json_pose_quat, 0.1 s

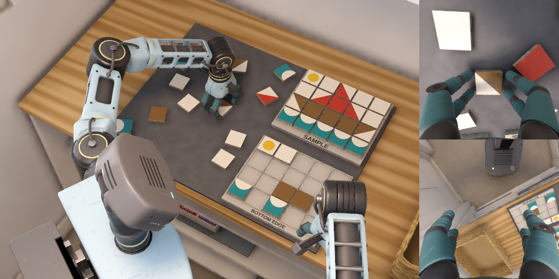R 372 -174 335, 0 0 -100, 0 100 0, 112, tips 19 -66 131, 19 66 131, -19 66 131, -19 -66 131. L 488 447 28, 0 0 -100, 94 33 0, 53, tips 18 35 131, 19 -35 131, -19 -35 131, -19 34 131. Base. Camera -41 -523 1509, 25 50 -83, 87 -50 -4
{"right": {"position": [0.372, -0.174, 0.335], "rotation": [0.001, 0.000, -1.000, 0.000], "gripper": 0.112, "thumb": [0.019, -0.066, 0.131], "index": [0.019, 0.066, 0.131], "middle": [-0.019, 0.066, 0.131], "ring": [-0.019, -0.066, 0.131]}, "left": {"position": [0.488, 0.447, 0.028], "rotation": [0.002, -0.580, -0.815, 0.000], "gripper": 0.053, "thumb": [0.018, 0.035, 0.131], "index": [0.019, -0.035, 0.131], "middle": [-0.019, -0.035, 0.131], "ring": [-0.019, 0.034, 0.131]}, "base": [0.000, 0.000, 0.000]}

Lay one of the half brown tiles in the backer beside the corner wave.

{"right": {"position": [0.372, -0.175, 0.335]}, "left": {"position": [0.488, 0.446, 0.023], "rotation": [0.001, -0.580, -0.815, 0.000], "gripper": 0.047, "thumb": [0.018, 0.030, 0.131], "index": [0.019, -0.030, 0.131], "middle": [-0.019, -0.030, 0.131], "ring": [-0.019, 0.029, 0.131]}}
